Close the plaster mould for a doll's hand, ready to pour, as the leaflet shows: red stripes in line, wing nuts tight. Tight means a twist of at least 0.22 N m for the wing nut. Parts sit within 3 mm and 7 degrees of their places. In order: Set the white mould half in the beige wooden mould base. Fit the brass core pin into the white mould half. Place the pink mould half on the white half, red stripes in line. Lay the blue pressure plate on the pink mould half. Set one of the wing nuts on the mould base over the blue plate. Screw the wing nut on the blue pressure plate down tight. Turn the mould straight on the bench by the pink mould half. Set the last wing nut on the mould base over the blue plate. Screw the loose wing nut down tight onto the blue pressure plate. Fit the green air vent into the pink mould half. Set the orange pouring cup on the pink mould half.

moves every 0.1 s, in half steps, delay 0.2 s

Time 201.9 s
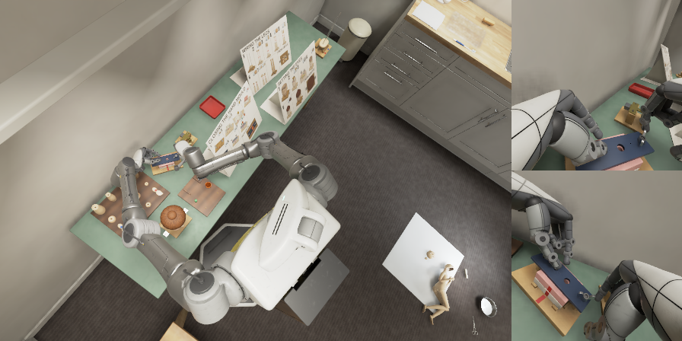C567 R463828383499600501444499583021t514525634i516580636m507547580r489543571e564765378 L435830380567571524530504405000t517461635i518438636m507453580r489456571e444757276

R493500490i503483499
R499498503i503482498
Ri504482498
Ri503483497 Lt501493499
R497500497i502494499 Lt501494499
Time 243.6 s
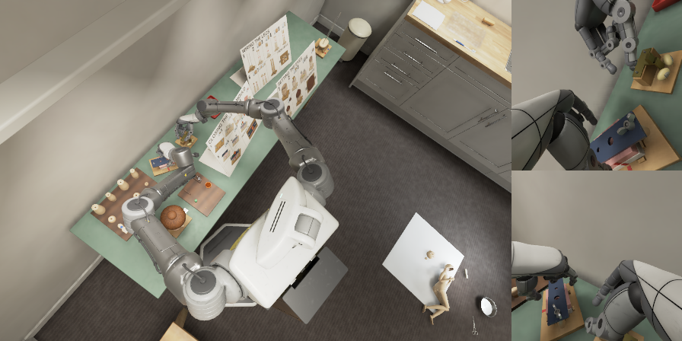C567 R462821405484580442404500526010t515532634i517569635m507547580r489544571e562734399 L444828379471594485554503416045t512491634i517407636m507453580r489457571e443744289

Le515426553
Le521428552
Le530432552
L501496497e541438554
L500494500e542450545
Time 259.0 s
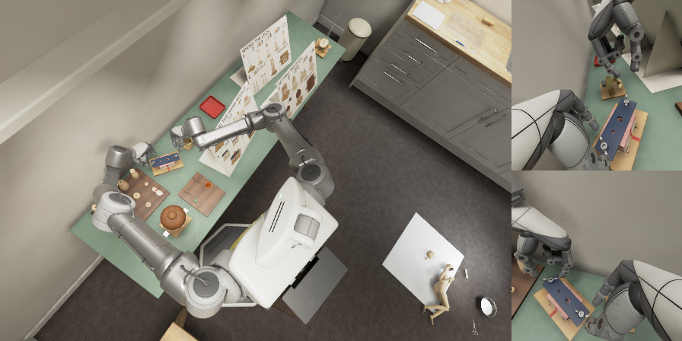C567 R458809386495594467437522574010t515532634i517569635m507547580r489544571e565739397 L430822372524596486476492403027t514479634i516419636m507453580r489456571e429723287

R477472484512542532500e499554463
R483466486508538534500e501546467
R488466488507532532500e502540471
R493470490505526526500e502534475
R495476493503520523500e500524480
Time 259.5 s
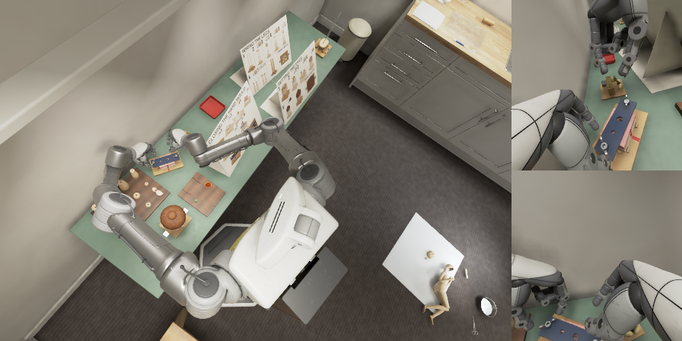C567 R451802383460590485466500594010t515532634i517569635m507547580r489544571e567753389 L430822372524596486476492403027t514479634i516419636m507453580r489456571e430723287

R498482495503512516500
R500490496501506508500
R501496497
hold
hold
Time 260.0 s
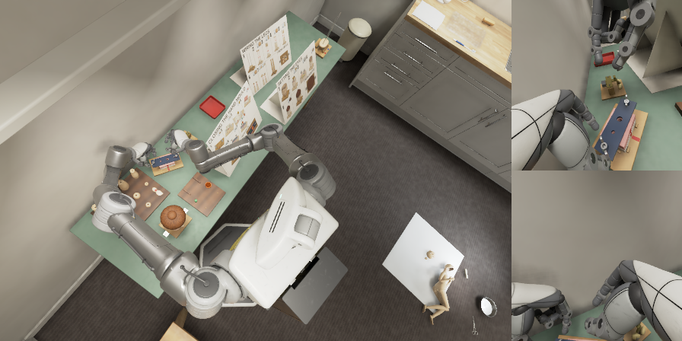C567 R449797383446584493479494598010t515532634i517569635m507547580r489544571e568759384 L430822372524596486476492403027t514479634i516419636m507453580r489456571e430723287

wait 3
R502498499
hold
hold
R502520499i500499500 L498492490503496507500t500499500i500503500
R502546499t500503500i500496500 L495486483506490515500t501495500i500505499
R501576497t500504500i500495500e500526476 L488488473511484526500t500496500i500505499
R503596497i500495500e500532470 L487498466515480533500t501492499i501508499m500500498r500500498
R504604498t501503500i501496500e497534464 L489506470515484528500t500499500i500501500m499500500r500500501
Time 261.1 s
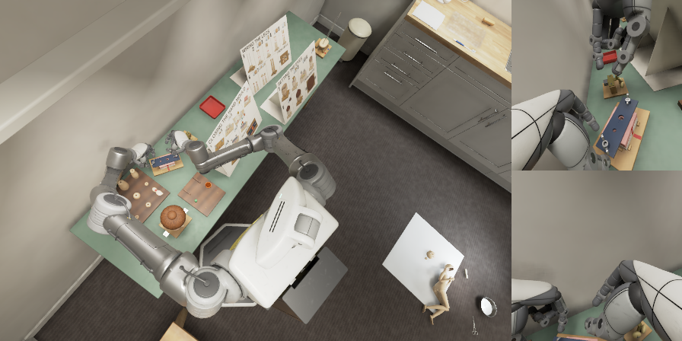C567 R449802383446584493479494598009t516532634i517568636m507547580r489544571e568761383 L428821371520597489479493402024t514478634i516422636m507453580r489456571e426719284

R504598498t500503500e493532464 L493512479511490519500t500497500i500502500r500500501
R502574499t500503500i500498500e492522471 L498510490505494511500t500502500i499497500
R502550499t500501500i500497499e491516480 L500504496t500501500m500500501
R503532501t500508498i501490497m500500498r500500498
R504524498t500501500i500501500m499500500r500499500
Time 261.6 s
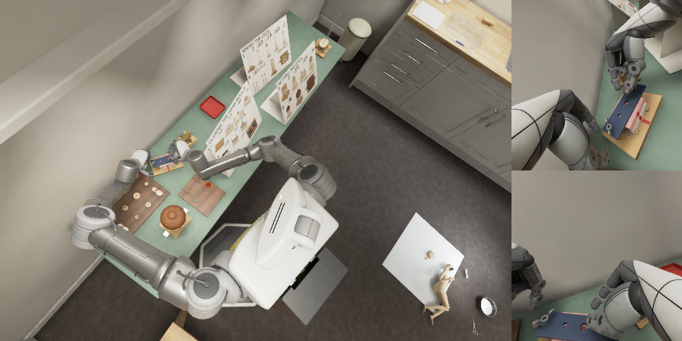C567 R449826383446584493478494597001t516537634i517562636m507547580r489544571e568769375 L425823366500600500492500400017t515473634i517426635m506453580r489456572e419716274

R503512497t500504499i500497499r500500499
Rt500507498i501493498m500500498r500501497
Rt500509497i502488495m500500496r500500497
Rt500507497i502490496r500500497
Rt499494502i499506501m500500502r500499503
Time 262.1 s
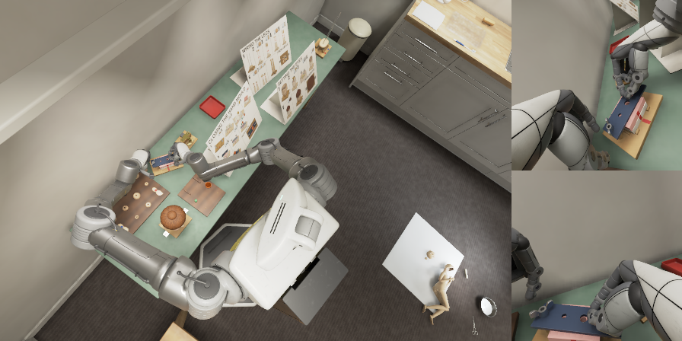C567 R449830383445583493478494597000t518544632i518557634m506547579r489544570e567771373 L425822365500600500493500400019t515474634i516424635m507453580r489456572e420716274

Rt499493503i499507502m500499504r500500504
Rt498492503 L501498502
R503508501t498491503m500500502 L502498504
hold
Rt498490503
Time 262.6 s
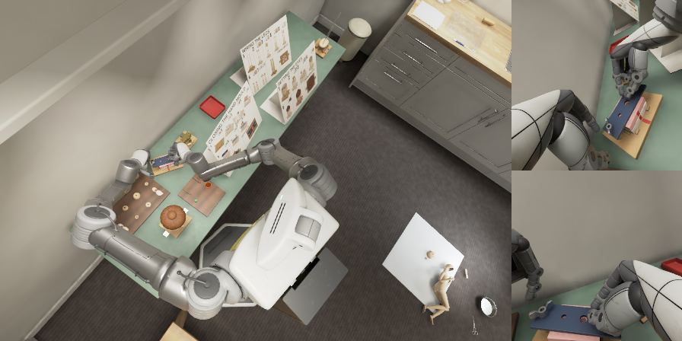C567 R449830383445583493478494597000t517543633i517562635m507546580r489543571e567770373 L425823366500600500493500400019t515474634i516424635m507453580r489456572e420716275

hold
Rt498490503
R502512499t498489503
R502518499
R501520497t498488502
R503522497
R502522499t498486502 L498500501
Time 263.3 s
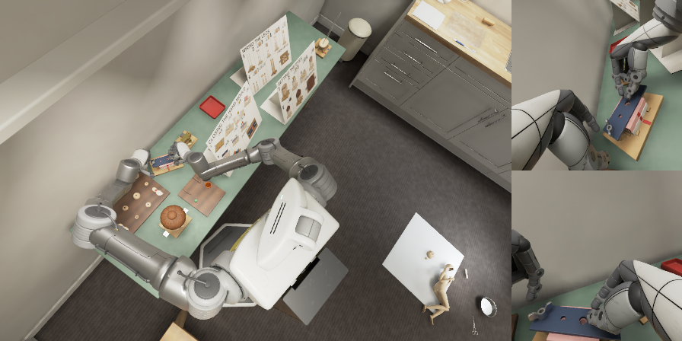C567 R449830383445583493478494597000t517542634i517563636m507547581r489543571e567770373 L425823366500600500493500400019t515474634i516424635m507453580r489456572e420716275

Rt497485503
hold
Rt497484504
hold
R502522499t497483504 L501506502
R502524499 L503518507
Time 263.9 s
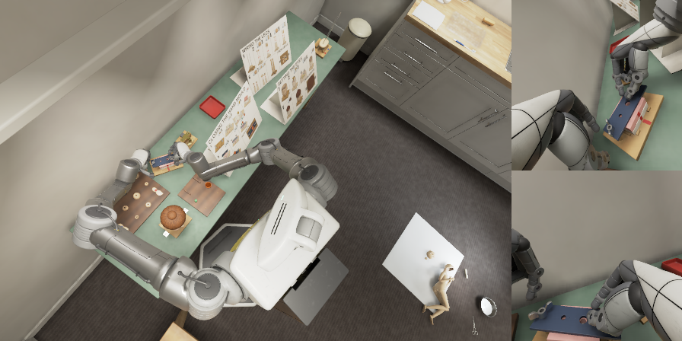C567 R449830383445583493478494597000t517542634i517563636m507547581r489543571e567770373 L425822366500600500493500400019t515474634i516424635m507453580r489456572e420716275

Rt497482503 L507526512
L509524516
Rt497481503 L514516516
R503524497 L523508516
L529502511
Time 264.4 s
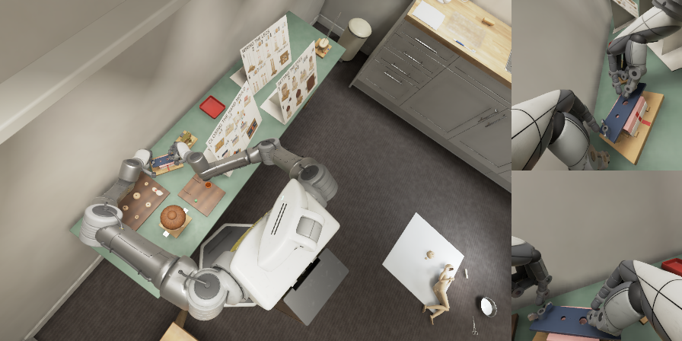C567 R449830383445583493478494597000t517541634i517563636m507547581r489543571e567770373 L426827369500600500493500400019t515474634i516424635m507453580r489456572e422720277

Rt497481503 L531500501
Rt497480503 L534498487
L526500475
Rt496479504 L514500468i501502500
L499500463499500498500
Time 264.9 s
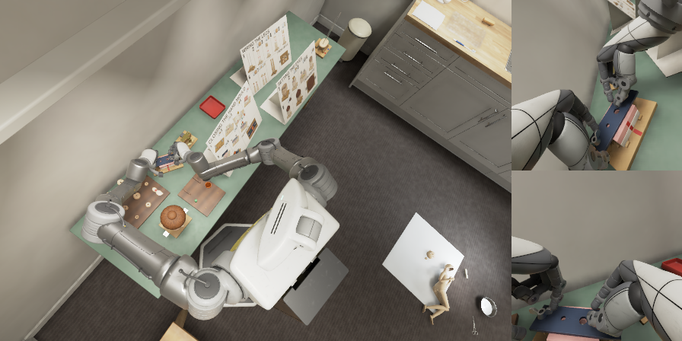C567 R449830383445583493478494597000t517541633i517563636m507547581r489543571e567770373 L433828369499600500493500400020t515474634i516423635m507453580r489456572e424720279

L486500469i501505500
Rt496478503 L472502477
L467502489i500506500
L461500502i500506499
L467500515i499505499
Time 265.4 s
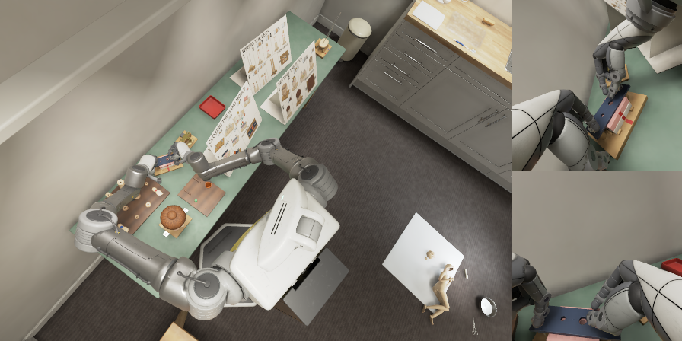C567 R449830383445583493478494597000t517541634i517563636m507547581r489543571e567770373 L432828362500600500493500400021t514474634i517422636m507453580r489456572e420720273

L475500528
L487500534
L501500537i498495501
L516500532i498493502
L528500525i498490502
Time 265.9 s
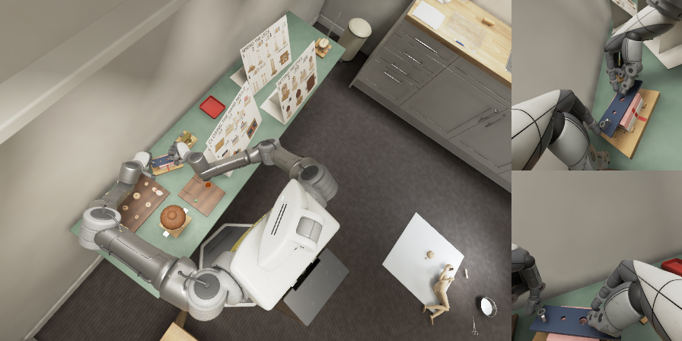C567 R449830383445583493478494597000t517541634i517563636m507547581r489543571e567770373 L426828367500600500492500400015t514474634i517433634m507453580r489456572e422721275

L535500511i499491501
Rt496478504 L538500496i499493500
L531500482i500496500
L520500471
L507500466i501502500
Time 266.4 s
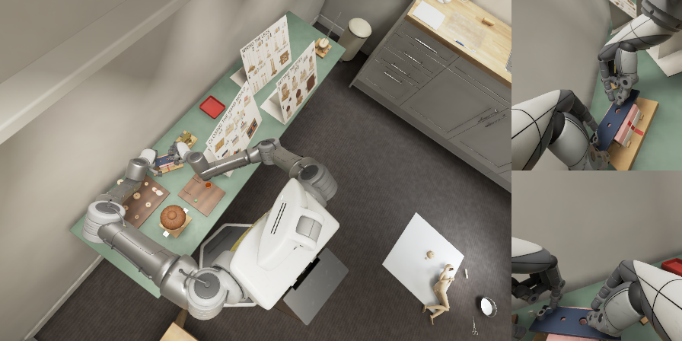C567 R449830383445583493478494597000t517541634i517563636m507547581r489543571e567770373 L433828369500600500493500400021t515474634i515420636m507453581r489456572e424721279

L492500466i501505500
L479500472i501507499
Rt496478502 L469500483i501508499
L465500496i500509499
L463500510i500509499
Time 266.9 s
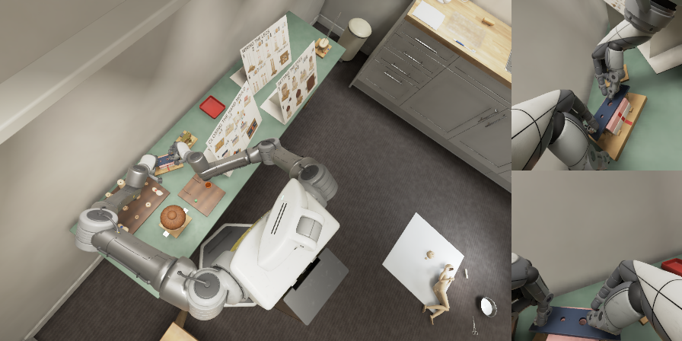C567 R449830383445583493479494597000t517541634i517563636m507547581r489543571e567770373 L433828362500600500493500400022t514474634i516419636m507453580r489456572e420720273

Rt496478503 L468500521
L479500531
L494500536i498497500
R503524497 L509500535i498494501
L521500528i498491502
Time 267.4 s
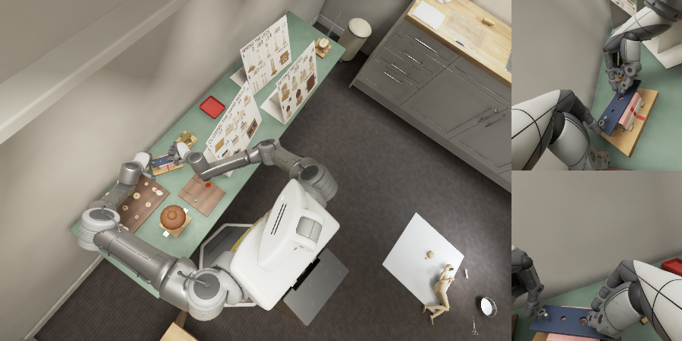C567 R449830383445583493479494597000t517541633i517563636m507547581r489543571e567771373 L426828366500600500492500400015t514474634i518433634m507453580r489456572e421721274

Rt496478504 L532500519i498489502
L537502504i498489502
L537500490
L527500477i500497500
L513500470
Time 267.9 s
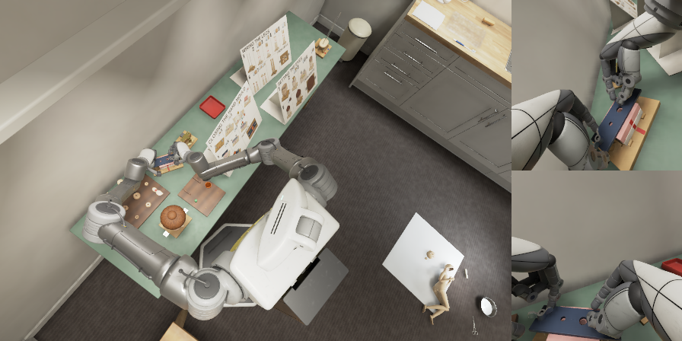C567 R449830383445583493478494597000t517540633i517563636m507547581r489543571e567770373 L431828370500600500493500400020t515474634i515423636m507453581r489456572e424721279

Rt496479504 L498502466i501504499
L484500468i501507499
L472500477i501508499
L467500489i500508499
L464500503i500509499
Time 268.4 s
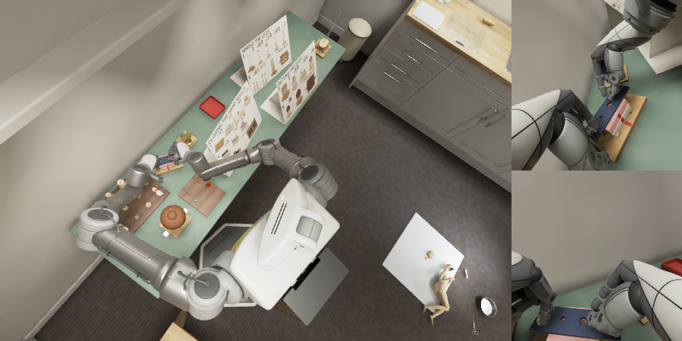C567 R449830383445583493478494597000t517541634i517563636m507547581r489543571e567770373 L433828362500600500493500400022t514474634i516418636m507453580r489456572e420720274

L463500516i500508499
L471500528i499504500
L485500535
L503502536i498496501
L516502532i498493501
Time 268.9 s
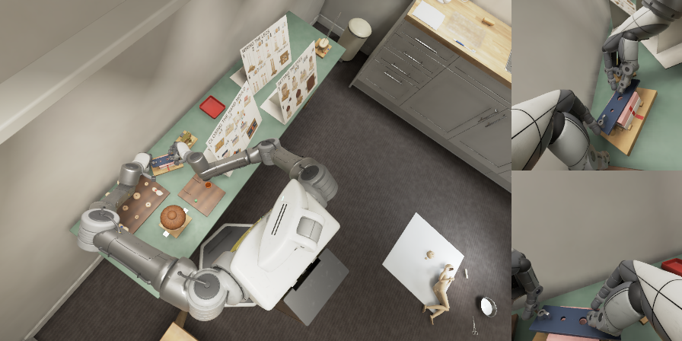C567 R449830383445583493478494597000t517541634i517563636m507547581r489543571e567770373 L426828365500600500492500400016t514474634i517432634m507453580r489456572e421721274

L528502523i498490502
L533500511i498487502
L539502498i499487502
L535502485i499492501
R502524495 L523500472
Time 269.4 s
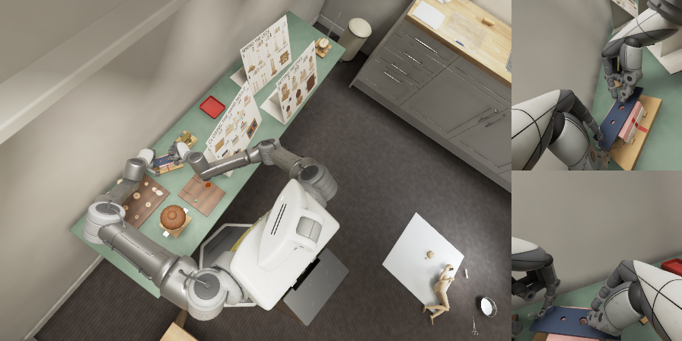C567 R449830383445583493478494597000t517541634i517563636m507547581r489543571e567770373 L431828370500600500493500400020t515474634i515424636m507453581r489456572e424721279

L504500465i500502500
L490500467i501505499
L474500472i501507499
L469500483i501505499
L465502496i500504500
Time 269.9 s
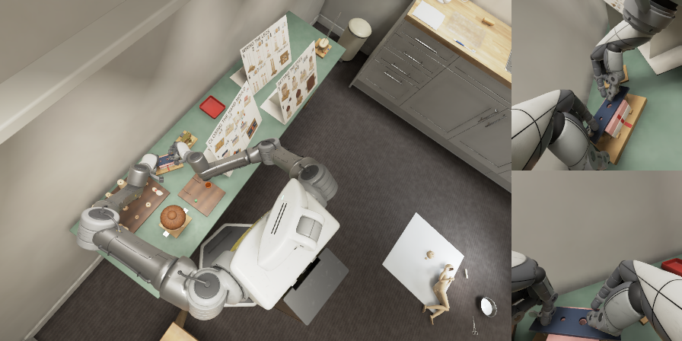C567 R449830383445583493479494597000t517541634i517563636m507547581r489543571e567770373 L434828363500600500493500400022t514474634i516420636m507453580r489456572e421720274

L470502511
L476500524
L481500530
R503524497t496478503 L492500536i499496500
L511500535i498494500
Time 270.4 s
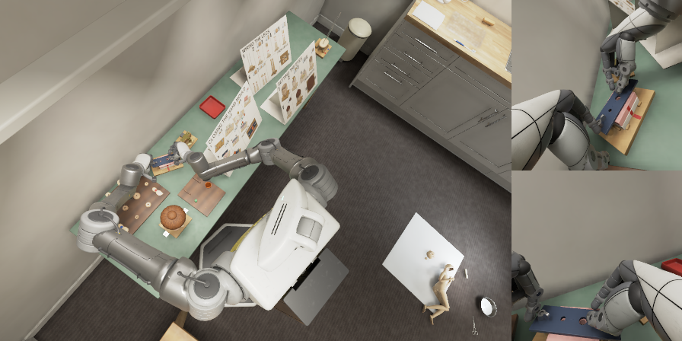C567 R449830383445583493479494597000t517541634i517563636m507547581r489543571e567770373 L426828364500600500492500400017t514474634i517429635m507453580r489456572e420721273

L523500527i498492501
L524500514i499492501
L503498501i499494501
L489498494i500496500
L489498494i500498500
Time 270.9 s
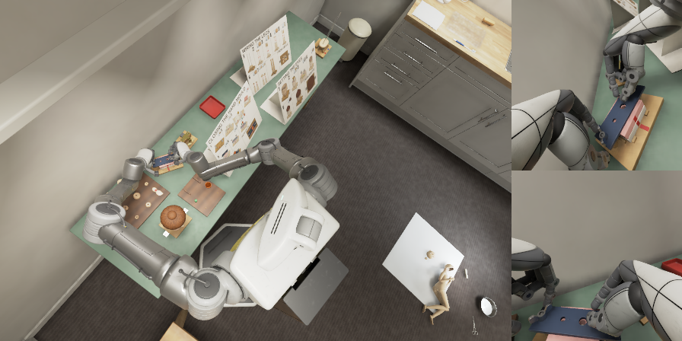C567 R449830383445583493478494597000t517540634i517563636m507547581r489543571e567770373 L429828370500600500493500400019t515474634i516424635m507453581r489456572e424722279

Li501502500
Li500504500
hold
Li500502500
hold
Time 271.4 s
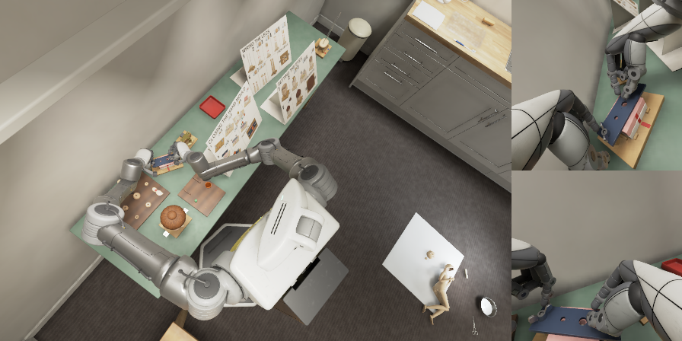C567 R449830383445583493478494597000t517540634i517563636m507547581r489543571e567770373 L427828369500600500493500400020t514474634i516423636m507453580r489456572e423721278

L499502498
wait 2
L498500501
Rt496479503
L500498500i500502500
L500490500502492495500t501496500i500506499
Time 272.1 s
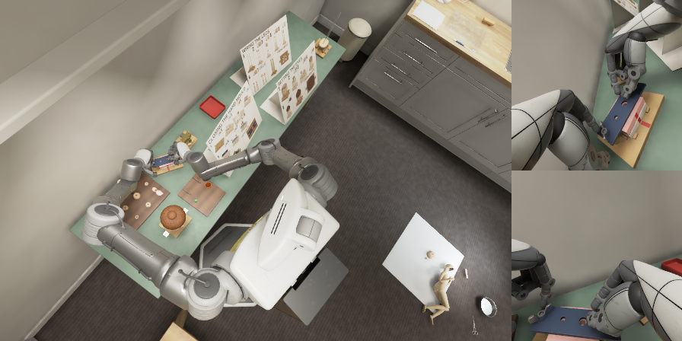C567 R449830383445583493478494597000t517540634i517563636m507547581r489543571e567770373 L427828369500600500493500400020t514474634i516424636m507453580r489456572e423722278

L501480502504480489500
L503484503506460478500i500505500
L505492507510442467500t501497500i500503500
L504502505512432462500t501497500i500504500
L504504505512432462500t501497500i500503500
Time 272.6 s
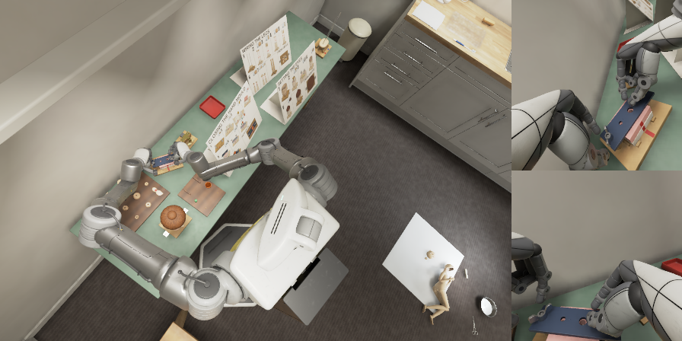C567 R449830383445583493478494597000t517540634i517563636m507547581r489543571e567770373 L428825370508600503507502400013t515471634i517429635m507453580r489456572e422721275

L505514502509448470500t500501500i499500500
L505524502505468482500t500496499i500504499m500500499r500500499
L503522503500496496500t500501500i500501500m500500499r500500499
L502514505495522509500i500499500m501500500r500501500
L503504507491554524500t500497499i501503499m500500499r500500499
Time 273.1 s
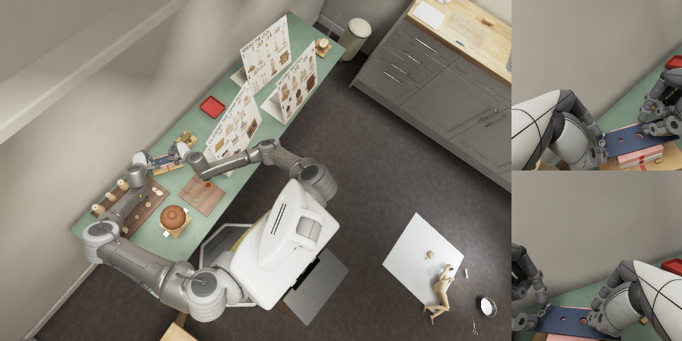C567 R449830383445583493478494597000t517540634i517563636m507547581r489543571e567770373 L430827371530593520554500416009t516468634i516433635m507453580r489456571e422734266

L506498508489580535500t500491498i501509497m500500497r500500497
L507496506493594543500t501488497i502512496
L510496502498600545500t500490498m500500497r500500497
L507496497507602545500t500493498i501508498m500500497r500500497e514506518
Rt496480503 L508498494514602542500t500493498m500500497r500500497
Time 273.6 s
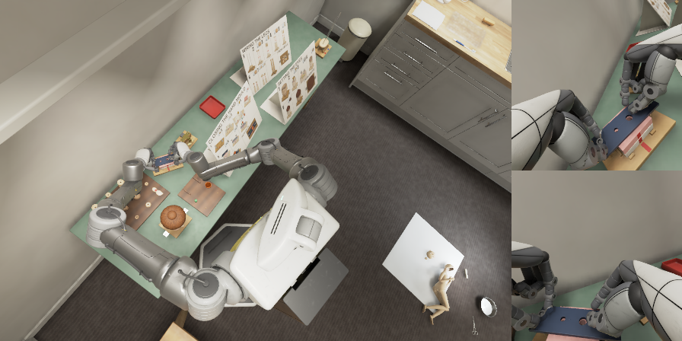C567 R449830383445583493478494597000t517540634i517563636m507547581r489543571e567770373 L430829372513599502506501400002t516463633i517437634m507453577r489457568e425726278

L504500489521600539500t500492497m500500497r500500497
L502502490527596532500t500494498m500500497r500499497
L500502491520564520500t499497499i500504499m500500497r500499497
L500502496508526508500t499499500i500502499m500500497
Lt499501501i500501500m500499497r500498499
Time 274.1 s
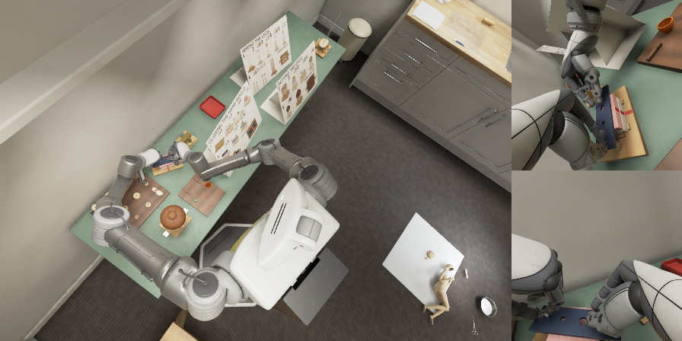C567 R449830383445583493478494597000t517540634i517563636m507547581r489543571e567770373 L431829372482596521425500434000t517461632i517438634m507453573r489456564e426731277

Lt499502501i500501500m500499500r500499501
L500502500498494496500t499501500i500501500m500500501
L497502503487460486500i500501500r500501500
Rt496480504 L496498506476426476500t500499499i500500499m500501500
L496490506480436480500
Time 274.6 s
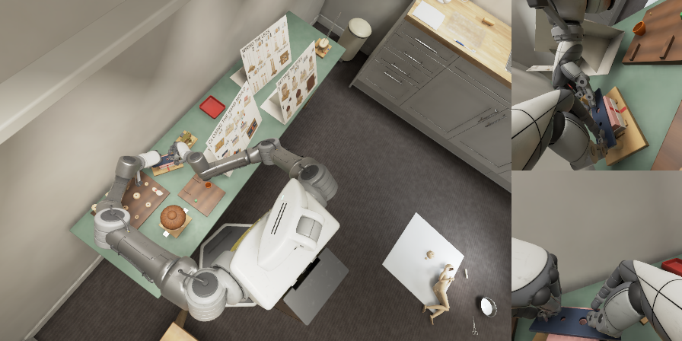C567 R449830383445583493478494597000t517540633i517563636m507547581r489543571e567770373 L431829372482595526418500442003t516463633i517437635m507452571r489454563e427733277

L499482503491470491500t500501500i500499500
L500476500t500501500i500499500
L500474500t500502501i500497501m500500502r500501503
L499480498t499503501i499497501m500502504r500501506
L500486500t499503501i499496501m500502505r500501506
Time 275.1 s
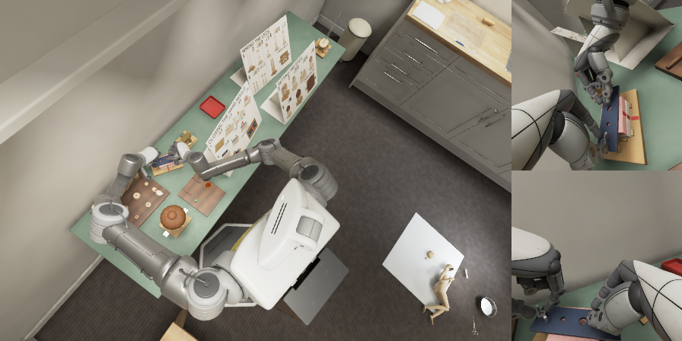C567 R449830383445583493478494597000t517541634i517563636m507547581r489543571e567770373 L430826372488599508446500416002t516463633i517436634m507453571r489455562e425725279

L500494500t499503501m500502504r500500505
Rt496479503 Lm500500502r500500503
Lm499500502r500500502
hold
Lt500501500i500499500m500499502r500500501
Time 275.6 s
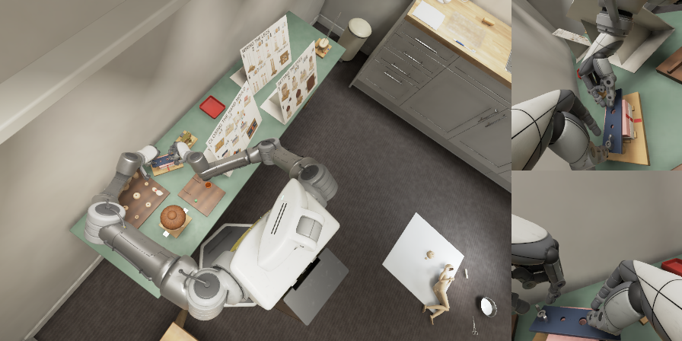C567 R449830383445583493478494597000t517541634i517563636m507547581r489543571e567770373 L430823372488599508446500416008t516468634i516431635m507455576r489456570e424722279

Rt496479502 L500500500499494498500t499504500i500495500m500499502
L499500498498486496500t499506500i500493500
L497500499498478495500m500499502
L499500498499470492500
L498500496498464490500m500499501
R505524496 L498502496496462491500t500501500
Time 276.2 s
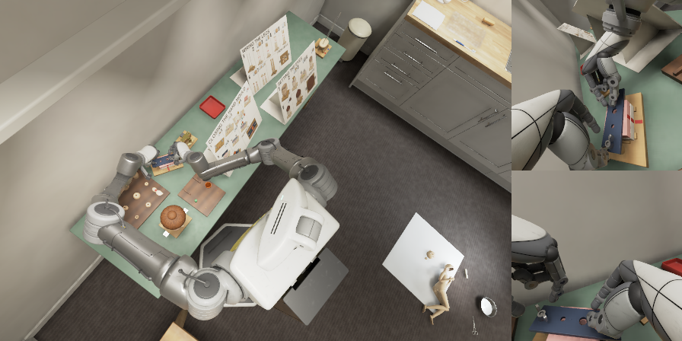C567 R449830383445583493478494597000t517540633i517563636m507547581r489543571e567770373 L430823372490599506451501413016t515472634i517426635m507454579r489456571e424721279

L497502497496464491500
Rt496480504 L499502498496466491500
L498500496497472493500
L499500498498482496500
Rt496480504 L497500499499490498500
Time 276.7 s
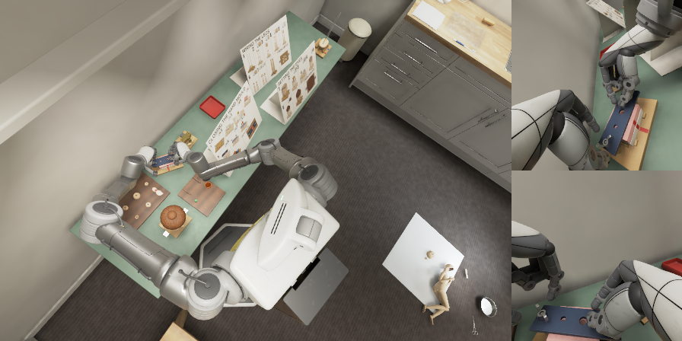C567 R449830383445583493478494597000t517540633i517563636m507547581r489543571e567771372 L430824371498600501484501401019t514474634i517424636m507453580r489456571e423718279

hold
hold
R503526497
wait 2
L504508500
L508518499
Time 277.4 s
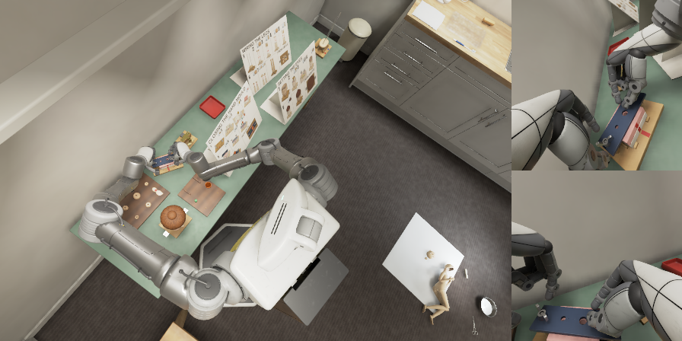C567 R449830383445583493478494597000t517541633i517563636m507547581r489543571e567771372 L430824370500600500493500400019t514474634i517424636m507453580r489456571e423717280

L511522495
L514520492
L519514483
L517506475
L506500469
